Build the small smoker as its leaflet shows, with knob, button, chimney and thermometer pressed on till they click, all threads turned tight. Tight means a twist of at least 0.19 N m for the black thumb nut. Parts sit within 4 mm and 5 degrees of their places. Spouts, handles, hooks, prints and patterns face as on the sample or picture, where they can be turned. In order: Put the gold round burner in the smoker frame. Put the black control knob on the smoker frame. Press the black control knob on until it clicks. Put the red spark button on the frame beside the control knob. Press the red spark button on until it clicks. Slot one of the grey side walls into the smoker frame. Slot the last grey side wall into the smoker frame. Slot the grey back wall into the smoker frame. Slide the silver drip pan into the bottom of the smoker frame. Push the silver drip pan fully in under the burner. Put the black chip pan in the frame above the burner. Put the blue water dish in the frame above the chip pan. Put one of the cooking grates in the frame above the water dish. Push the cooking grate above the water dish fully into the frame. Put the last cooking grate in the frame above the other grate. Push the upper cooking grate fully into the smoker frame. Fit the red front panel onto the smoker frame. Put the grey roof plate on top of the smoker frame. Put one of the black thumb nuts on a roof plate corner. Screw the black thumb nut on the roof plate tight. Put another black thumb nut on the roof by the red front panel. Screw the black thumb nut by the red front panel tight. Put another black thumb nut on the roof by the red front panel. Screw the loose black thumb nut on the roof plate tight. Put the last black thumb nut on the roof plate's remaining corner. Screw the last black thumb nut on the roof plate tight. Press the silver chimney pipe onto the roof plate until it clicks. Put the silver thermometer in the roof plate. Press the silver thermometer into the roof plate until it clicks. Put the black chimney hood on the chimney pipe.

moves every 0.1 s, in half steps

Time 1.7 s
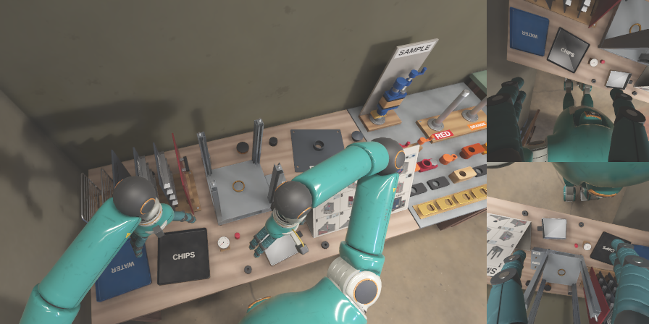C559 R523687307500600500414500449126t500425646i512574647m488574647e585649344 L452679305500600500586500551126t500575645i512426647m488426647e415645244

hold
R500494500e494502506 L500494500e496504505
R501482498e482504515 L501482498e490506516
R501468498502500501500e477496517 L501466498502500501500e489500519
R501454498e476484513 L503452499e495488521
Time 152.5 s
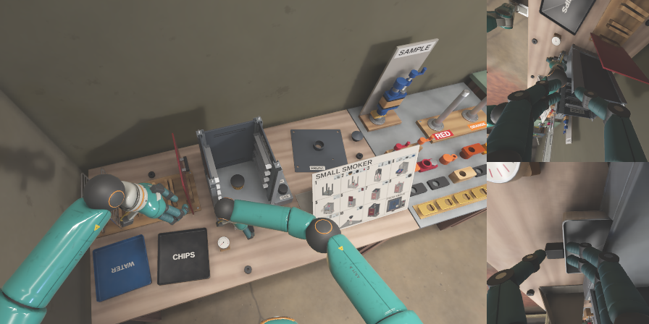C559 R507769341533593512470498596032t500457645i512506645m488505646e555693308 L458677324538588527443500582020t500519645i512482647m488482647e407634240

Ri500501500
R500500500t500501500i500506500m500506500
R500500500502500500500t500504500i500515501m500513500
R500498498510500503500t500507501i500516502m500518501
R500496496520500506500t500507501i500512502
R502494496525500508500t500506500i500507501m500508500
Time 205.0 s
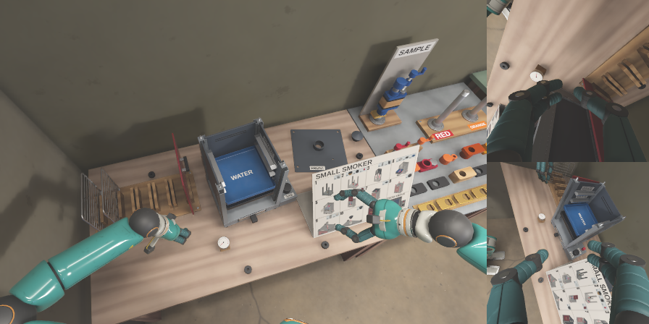C559 R565678320436567538505454589060t500461646i512538646m488538647e657649248 L450728322516596522419500559016t500517646i512484646m488484647e397646254

B520476545
B523472552
B525470558
B528468562
B529466566
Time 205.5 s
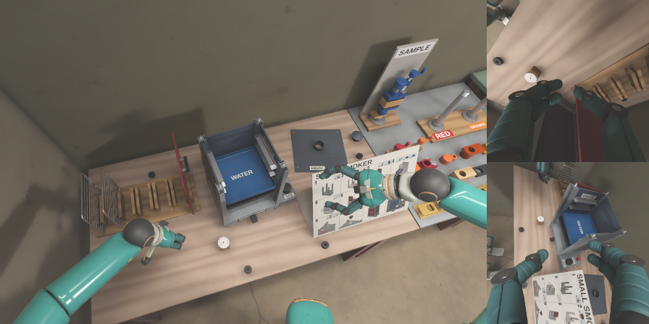C559 R558678337430567525487454588060t500461646i512538646m488538647e662649285 L445728317511596525409500542016t500517646i512484646m488484647e406646240

B530465568
B530464568
B530465566
B529467564
L498500500 B527469561
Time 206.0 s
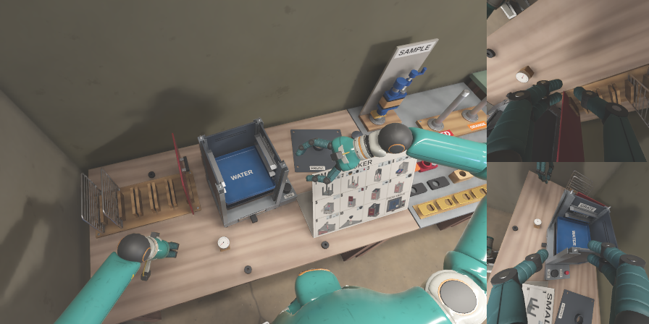C559 R545679357426567507466454582060t500461646i512538646m488538647e659649332 L440728308504596527402499518016t500517646i512484646m488484647e421646224

B524471555
B521474548
B518478541
B514483533
B510488524
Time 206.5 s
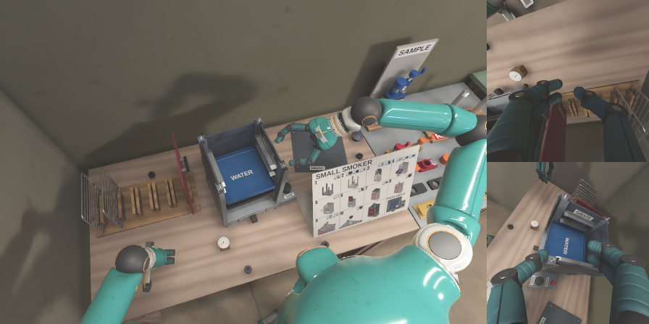C559 R532679368426567494452454575060t500461646i512538646m488538647e649649363 L438728302500596527400500501016t500517646i512484646m488484647e434646216

B506493514
hold
hold
B500500500
hold
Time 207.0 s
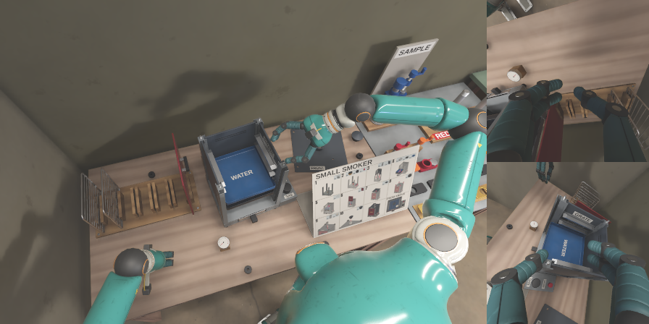C559 R530678369426567492451454574060t500461646i512538646m488538647e647649367 L437728301499596527400500498016t500517646i512484646m488484647e436646215

hold
hold
hold
L497500501502500501500
L483502511508498503500
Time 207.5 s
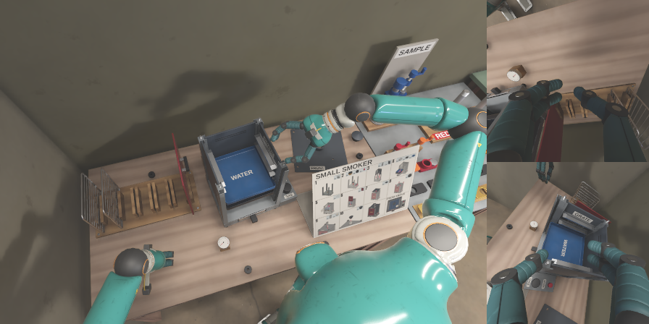C559 R530679369426567492450454574060t500461646i512538646m488538647e647649367 L437728301499596527400499498016t500517646i512484646m488484647e436646215

L465506521516494504500
L443510532524492505500
L430512540531490507500
L426514545534488506500
L423514546534488506500
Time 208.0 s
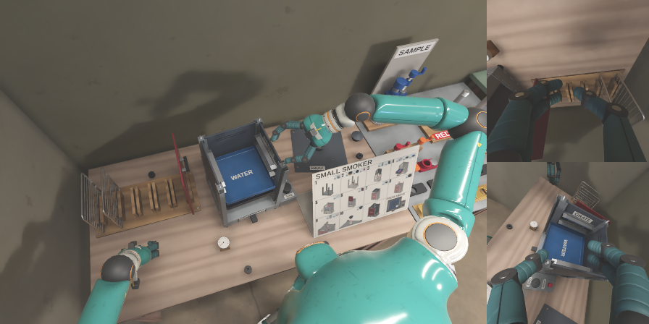C559 R530679369426567492450454574060t500461646i512538646m488538647e647649367 L422731311492588548401496490016t500517646i512484646m488484647e435649215

L423514546536490507500
L423514546536490507500
L423514546536490507500
L426512545535490504500
L436512540531492503500
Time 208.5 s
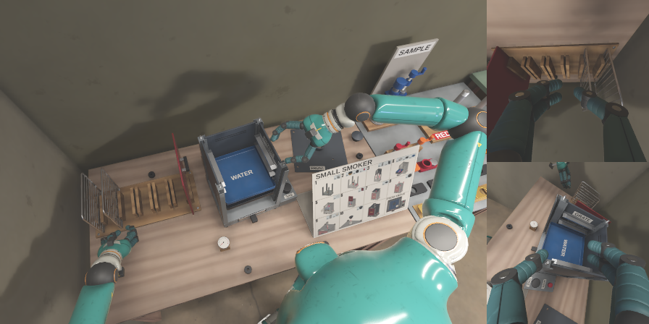C559 R530679369426567492451454574060t500461646i512538646m488538647e647649367 L403734322483570569402496480016t500517646i512484646m488484647e432656221

L445510533526494503500
L451510529522494504500
L455510524520494503500
L462506522518496502500
L474504512512496502500
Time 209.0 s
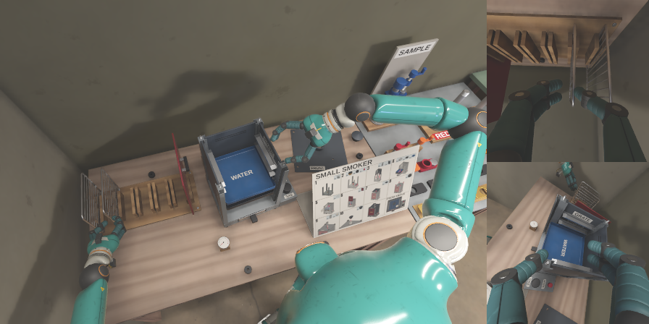C559 R530679369426567492451454574060t500461646i512538646m488538647e647649367 L388736332477552582403500474016t500517646i512484646m488484647e431675222

L489500507
L497498503
hold
hold
hold
hold
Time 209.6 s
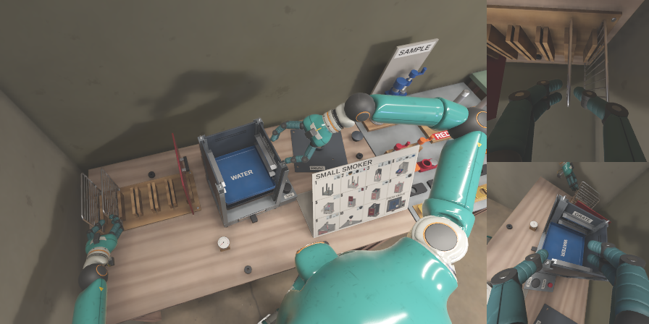C559 R530679369426567492451454574060t500461646i512538646m488538647e647649367 L387736332476550583404499473016t500517646i512484646m488484647e431677222

L495508513
L490516526
L487522536
L487522536
L489520534501500498500
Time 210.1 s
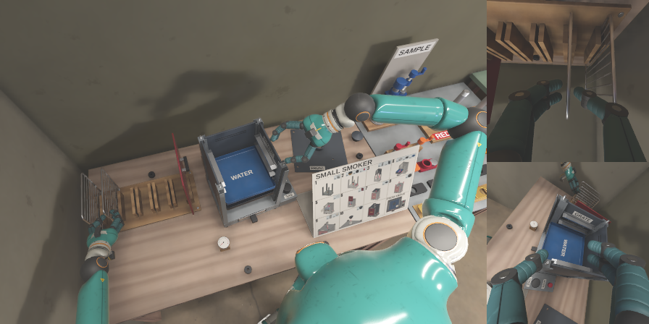C559 R530679369426567492450454574060t500461646i512538646m488538647e647649367 L384740339476550583404500473016t500517646i512484646m488484647e432684229

L490518533
L491520531
L491518531
L491516529
L493514525
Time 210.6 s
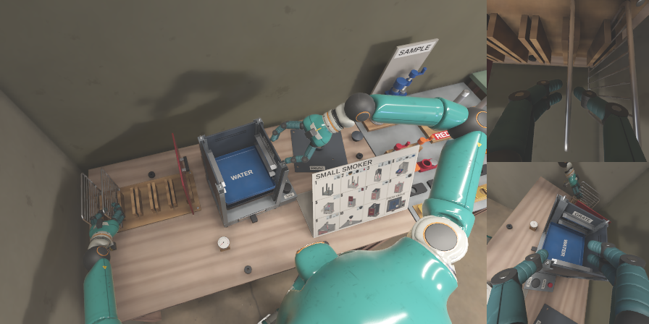C559 R530679369426567492450454574060t500461646i512538646m488538647e647649367 L382745347477550584404500473016t500517646i512484646m488484647e433692238

L494510515
hold
hold
Lt500496500i500504500m500505500
Lt500495500i500505500
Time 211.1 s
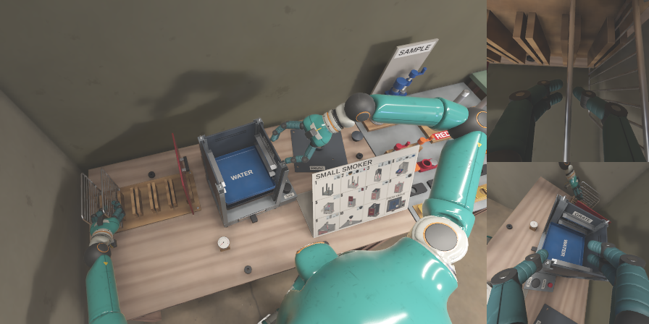C559 R530679369426567492450454574060t500461646i512538646m488538647e647649367 L381746349477550584404500473015t500517646i512484646m488484647e434694241

Lt500495500m500505500
Lt500495500i500505500m500506500
Lt500495500i500505500m500506500
Lt500495500i500505500m500506500
Lt500499499i500501499m500502499
Lt500486493i500510495m500511494
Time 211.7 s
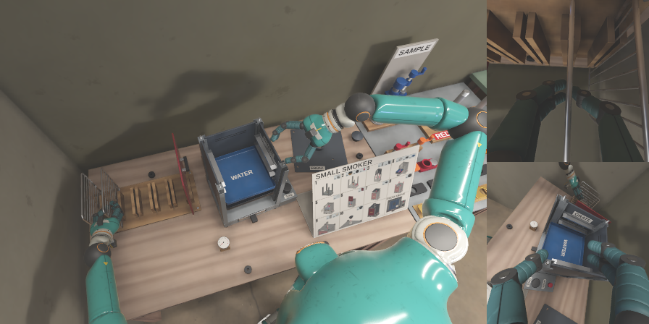C559 R530679369426567492451454574060t500461646i512538646m488538647e647649367 L381746349477550584404500473003t500511646i512491647m488491648e434693241

Lt500474484i500519490m500520489
Lt500467477i500525485m500527484
Lt500468478i500525486m500526485
Lt500469479
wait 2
R485502482500502500500 L500478500
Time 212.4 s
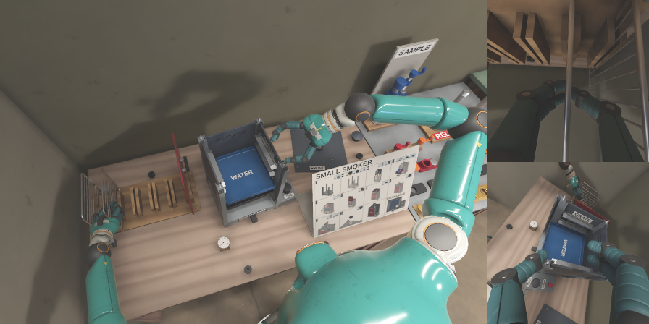C559 R530679369426567492451454574060t500461646i512538646m488538647e647649367 L381746349477550584404500473000t500508645i512492646m488492646e434694241

R469506463500506500500 L500458500
R452512440500510500500 L498440499
R438514424500514500500 L501436498
R431514415500514500500 L500432500
R429516414500514500500 L504430501
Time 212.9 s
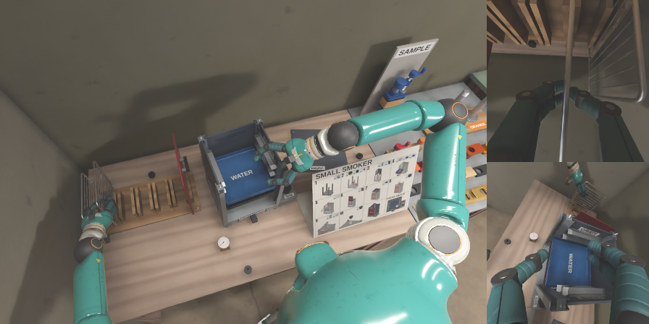C559 R514682351426567500458454578060t500461646i512538646m488538647e632646372 L381730349477550583404500473000t500508644i512492646m488492646e431681238

R429516414500516500500 L514418507
R429514414500516500500e371486508 L522404510
R430514417499514502500e369488496 L522394510502500501500e499418491
R435514423499514502500e375494486 L519394505
R450510439499512502500e400498482 L511388498
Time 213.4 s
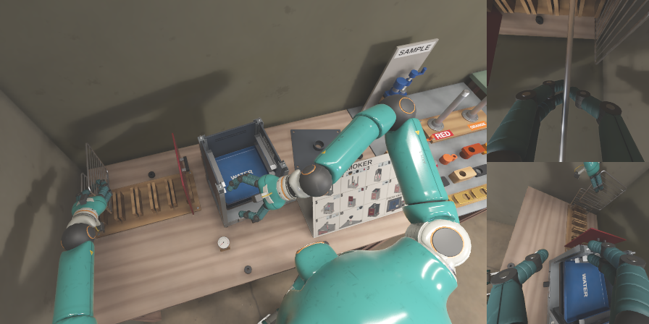C559 R496685329426566510469454583060t500461646i512538646m488538647e598644373 L386703351476549584404500473000t500508644i512492645m488492646e431662236

R467506458499508502500e433498484 L502388490
R484508479 L490398486
R494500493 L481400487
L479424494
R500500500 L482450504
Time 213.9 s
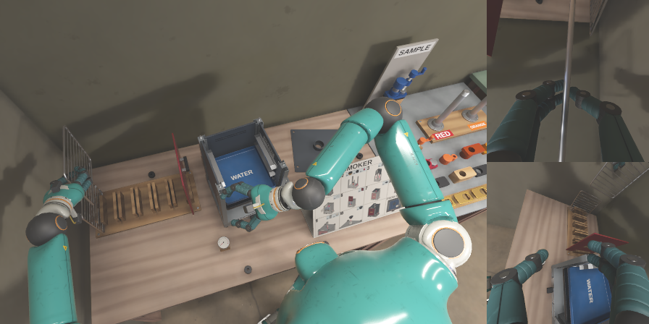C559 R492686325426566511471454584060t500461646i512538646m488538647e589644371 L383680348477549584404500473000t500508644i512492646m488492646e432653233

L489476507
L494488504
hold
hold
hold
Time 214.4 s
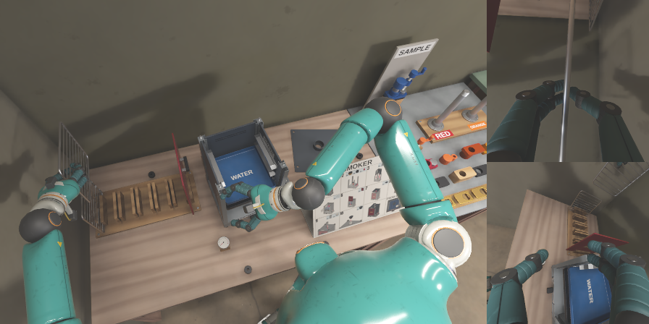C559 R492686325426566511471454584060t500461646i512538646m488538647e589644371 L381677349477549584404500473000t500508644i512492646m488492646e432653235

hold
hold
B500499500
B498495500
B495490500
B493485500
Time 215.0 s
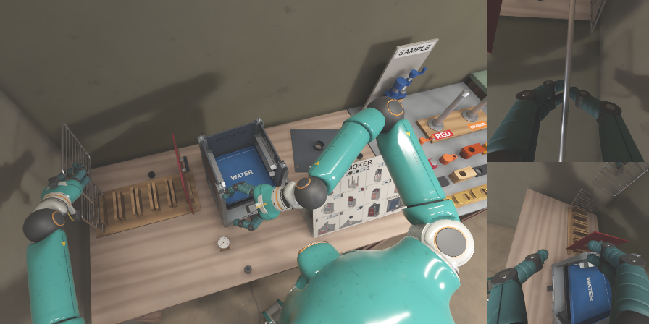C559 R495686325426566511471454584060t500461646i512538646m488538647e591644371 L384678350477550584404500473000t500508644i512492646m488492646e434653235

R504498500500500500500 B491480500
B489476500
R502500501 Li500524487m500527484 B488472501
B486469501
B485466500
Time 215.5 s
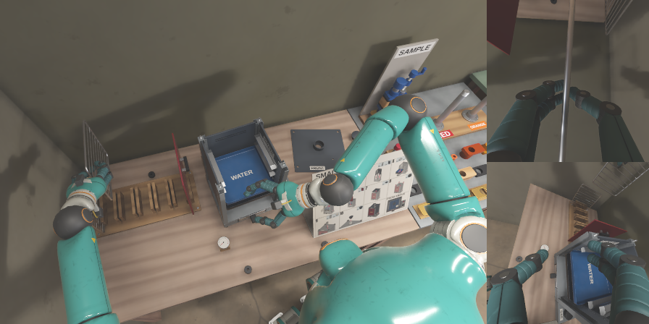C559 R509686327426566511471454584060t500461646i512538646m488538647e605644373 L398677351477549584404500473000t500508644i512492646m488492646e449653237

B484464500
B484463500
B483463500
B483463500
B484464501
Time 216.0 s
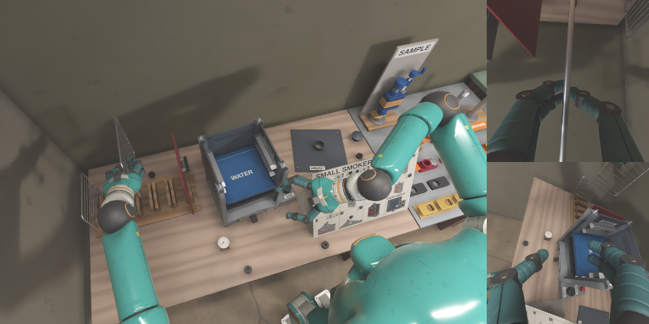C559 R532686330426566511471454584060t500461646i512538646m488538647e627644376 L421677354477549584404500473000t500508644i512492646m488492646e470653240

B485466501
B486469500
B488472500
B490476500
B491480500
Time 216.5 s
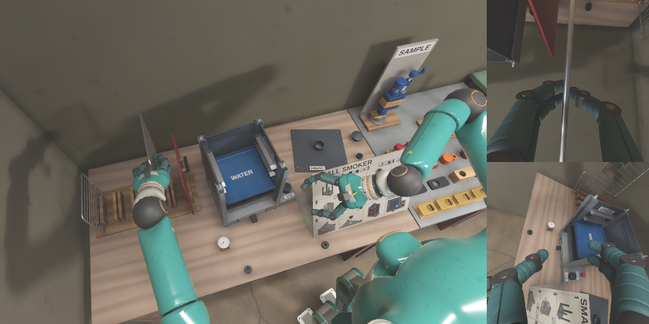C559 R549686333426566511471454584060t500461646i512538646m488538647e644644379 L438677357476549584404500473000t500508644i512492646m488492646e487653242

R498500499 B493485500
B495490500
hold
hold
hold
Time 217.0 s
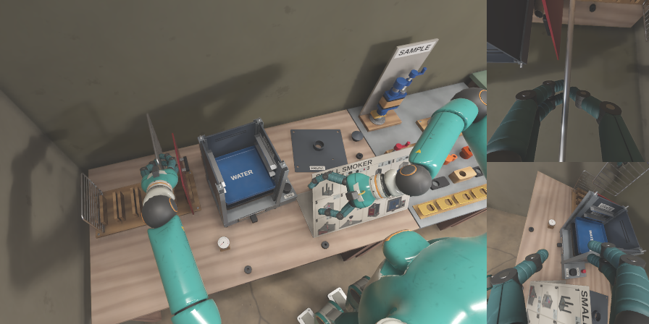C559 R553686333426566511471454584060t500461646i512538646m488538647e649644379 L442677357476549584404500473000t500508644i512492646m488492646e493653243

hold
hold
L508496479507498494500
L513496454513496488500
L518492428520496482500
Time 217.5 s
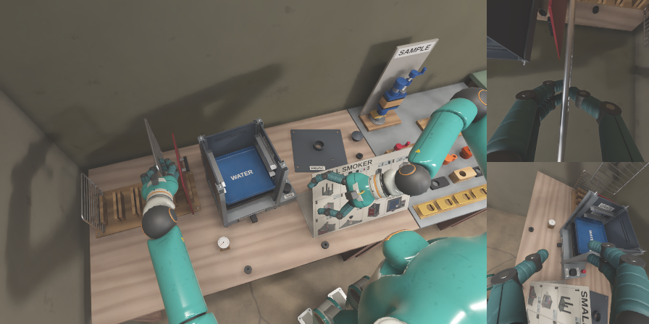C559 R553686333426566511471454584060t500461646i512538646m488538647e649644379 L443677351478546586405508471000t500508644i512492646m488492646e493653237

L525490415524496477500
L530490415524496475500
L533492423522498476500
L531494433518498479500
L527496444517500483500
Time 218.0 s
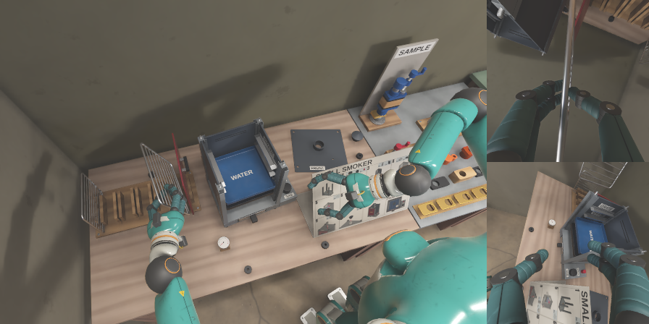C559 R553686333426566511471454584060t500461646i512538646m488538647e649644379 L450675332482534593409531471000t500508644i512492646m488492646e499649213

L524496451514500484500
L525496456514500484500
L527496455515500482500t500470480
L531500452515502482500
L532500448516502480500
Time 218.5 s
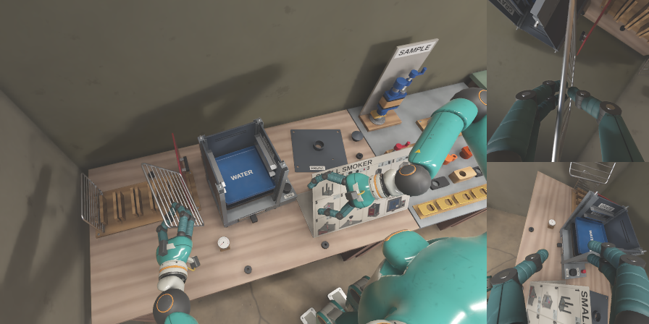C559 R553686333426566511471454584060t500461646i512538646m488538647e649644379 L458675319487524596415548476000t500508644i512492646m488492646e507641203

L539502442517502478500
L549506431521502473500
L559510426524502470500
L563516428524504469500
L567526435523506468500
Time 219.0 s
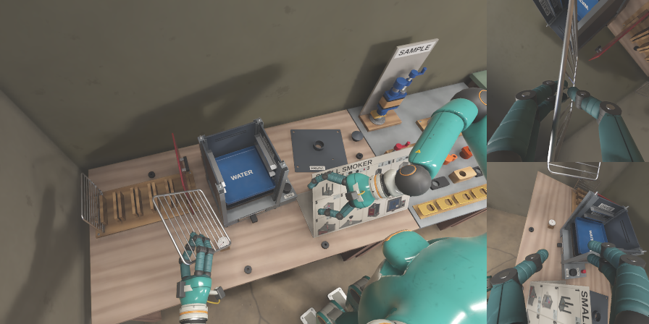C559 R553686333426566511471454584060t500461646i512538646m488538647e649644379 L473678299493507600432572490000t500508644i512492646m488492646e518634193

L570538445523508468500
L572548456523510468500
L574556468520512469500
L574564485520512469500t500471482i500525486m500528483
L573570499520512469500
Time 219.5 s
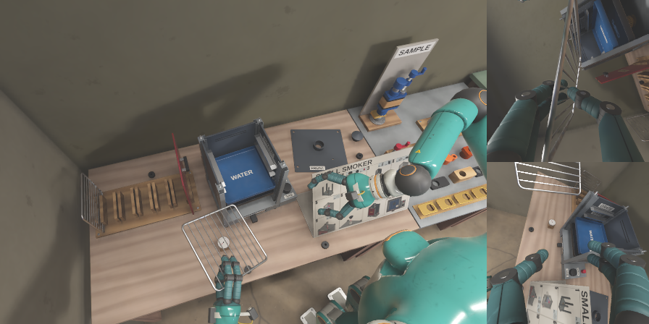C559 R553686333426566511471454584060t500461646i512538646m488538647e649644379 L492692290500489599455589510000t500508644i512491646m488492647e516637193

L568570512520514469500
L566570524520516469500
L561568536518516468500
L561566544517518470500
L560562552517518472500
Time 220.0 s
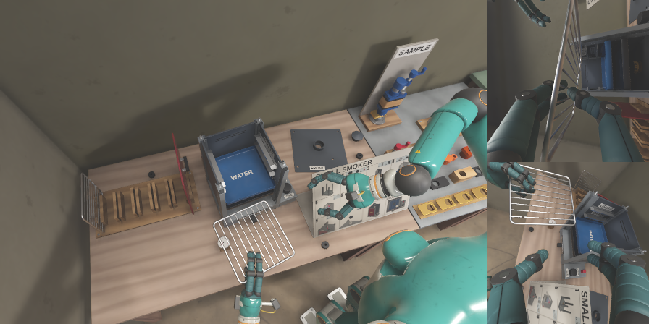C559 R553686333426566511471454584060t500461646i512538646m488538647e649644379 L509710298509471595485594531000t500508644i512491646m488492647e499657208

L558558558515518471500
L549546552514516475500
L537532539511512483500
L521518523506508489500
L509508510502504494500
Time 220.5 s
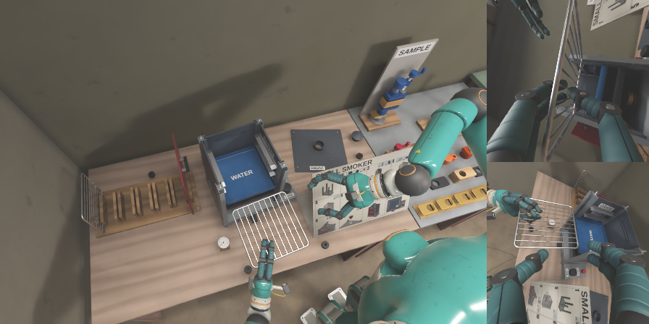C559 R553686333426566511471454584060t500461646i512538646m488538647e649644379 L519719308513460591504592540000t500508644i512491646m488492647e493677223

L503502503
hold
Lt500472482i500526485
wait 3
L497498509496500500500
L494496517489500502500
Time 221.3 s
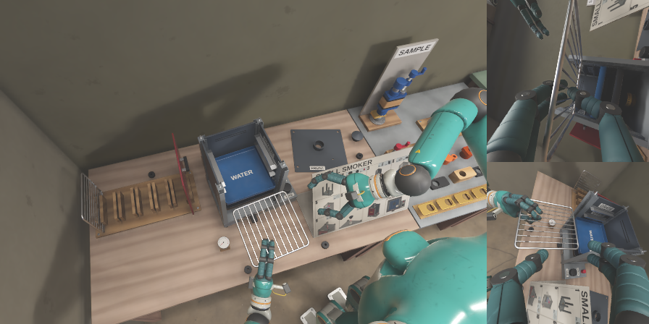C559 R553686333426566511471454584060t500461646i512538646m488538647e649644379 L520719309513461591505592539000t500508644i512491646m488492647e493677223

L490494520486500503500
L490496520484500503500
L490498522487500501500
L491498524491500501500
L490498528495500502500e496494516
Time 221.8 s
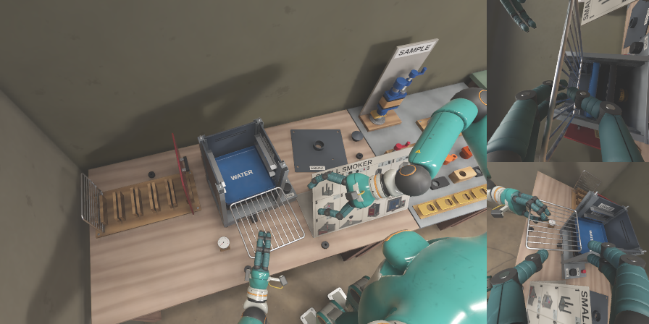C559 R553686333426566511471454584060t500461646i512538646m488538647e649644379 L517719315514473595503596526000t500508644i512491646m488492647e493671222

L486500533
L484500537
L486498537
L487500534
L490502528t500472483i500527484m500529482
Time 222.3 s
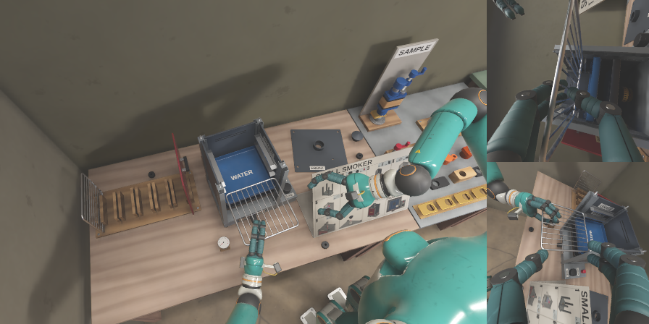C559 R553686333426566511471454584060t500461646i512538646m488538647e649644379 L513719324515475596502597525000t500508644i512491646m488492647e492673227

L493500519
hold
hold
hold
hold
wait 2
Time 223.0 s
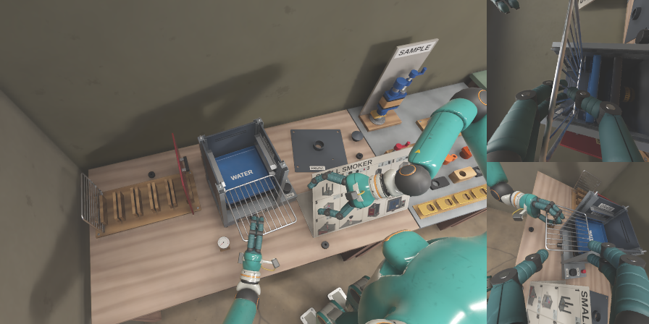C559 R553686333426566511471454584060t500461646i512538646m488538647e649644379 L512719327514475596502597525000t500508644i512491646m488492646e492673229

L493500519
L485502535
L483502547496498500500
L480502548489498502500e497490525
L479500550480500503500
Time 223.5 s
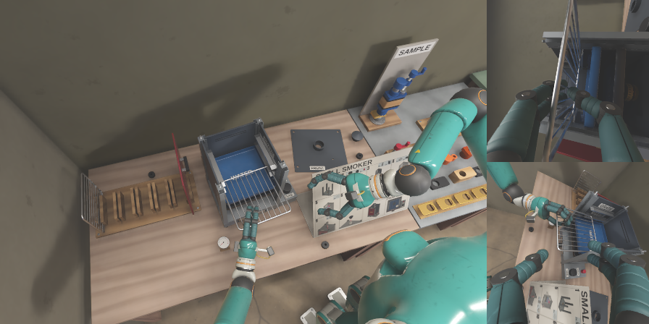C559 R553686333426566511471454584060t500461646i512538646m488538647e649644379 L508720337514480597501598520000t500508644i512491646m488492646e491674233

L479500550475500504500
L481500546471498504500
L484498543466498505500
L485496541466500506500
L483494539466500506500
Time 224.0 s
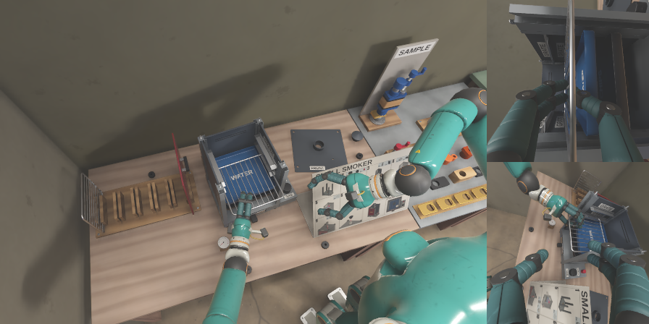C559 R553686333426566511471454584060t500461646i512538646m488538647e649644379 L504720348514506599497600494000t500509645i512493645m488493646e491665236

L485496535469498503500
L488498527475498504500t500477487i500519490m500521488
L494500515486500503500t500491496i500506497m500507497
L499500504494500500500t500500499i500499500m500499500
L500502500t500501499i500497500m500497500
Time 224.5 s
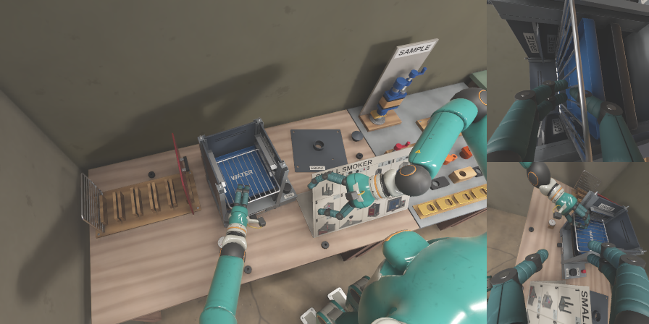C559 R553686333426566511471454584060t500461646i512538646m488538647e649644379 L502720354513524596495597477003t500512646i512492645m488492646e491661238

Lt500502499i500497500m500497500
Lt500502499i500497500m500497500
Lt500502500
Lt500501500
L501500496m500498500
